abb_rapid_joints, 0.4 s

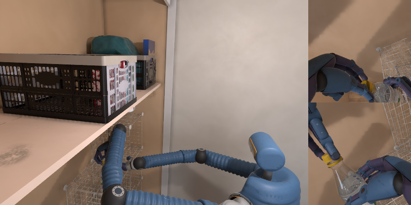R joints 87 -14 -87 65 -141 25 -55, 711 596 1190, -14 93 -34, 99 16 1, 65, tips 15 -3 144, 23 77 142, 6 78 142, -10 76 138. L joints 124 63 -107 93 67 -108 93, 712 596 1294, -1 -1 -100, -27 -96 1, 27, tips 14 -21 144, 23 -63 143, 5 -63 142, -10 -36 57. Torso joints 427. Camera -385 932 1979, 81 -53 -25, -54 -84 2
T_ROB_R: MoveAbsJ [87.1,-13.8,-86.9,65.0,-140.6,25.2,-55.0], vmax, fine, tool0;
T_ROB_R: g_MoveTo 65.1;
T_ROB_R: Set_thumb [14.7,-2.8,143.7];
T_ROB_R: Set_index [23.2,77.0,142.2];
T_ROB_R: Set_middle [5.8,77.6,142.2];
T_ROB_R: Set_ring [-10.4,76.4,137.6];
T_ROB_L: MoveAbsJ [123.7,63.3,-106.9,93.1,67.5,-107.8,93.3], vmax, fine, tool0;
T_ROB_L: g_MoveTo 27.1;
T_ROB_L: Set_thumb [14.3,-20.8,144.5];
T_ROB_L: Set_index [23.4,-63.2,142.6];
T_ROB_L: Set_middle [5.1,-62.6,142.2];
T_ROB_L: Set_ring [-9.6,-36.2,57.4];
Set_torso [426.7];

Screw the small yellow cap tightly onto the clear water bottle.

T_ROB_R: MoveAbsJ [87.2,-13.7,-87.1,64.9,-140.0,25.2,-55.1], vmax, fine, tool0;
T_ROB_R: g_MoveTo 50.0;
T_ROB_R: Set_thumb [15.2,18.0,146.6];
T_ROB_R: Set_index [21.2,59.0,137.4];
T_ROB_R: Set_middle [5.8,69.7,140.2];
T_ROB_R: Set_ring [-10.4,70.7,136.3];
T_ROB_L: MoveAbsJ [121.6,71.8,-101.1,97.0,73.6,-83.2,49.2], vmax, fine, tool0;
T_ROB_L: g_MoveTo 12.3;
T_ROB_L: Set_thumb [14.9,-38.5,144.5];
T_ROB_L: Set_index [22.3,-56.0,140.1];
T_ROB_L: Set_middle [5.8,-52.1,138.0];
T_ROB_L: Set_ring [-9.1,-35.4,57.8];
